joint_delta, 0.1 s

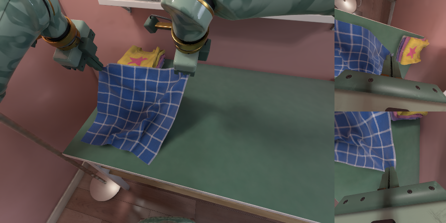R joints 125 20 -99 106 -130 105 -24, 524 -57 219, 46 -10 -88, 86 -19 47, 1. L joints 77 40 -41 111 111 -134 -2, 565 220 204, 45 -9 -89, 87 -19 46, 2. Torso joints 251. Base. Head 0 52. Camera 179 0 458, 62 0 -78, 0 -100 0

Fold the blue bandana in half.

R508502500502501503497499 L505501500505499500503498 B500500500
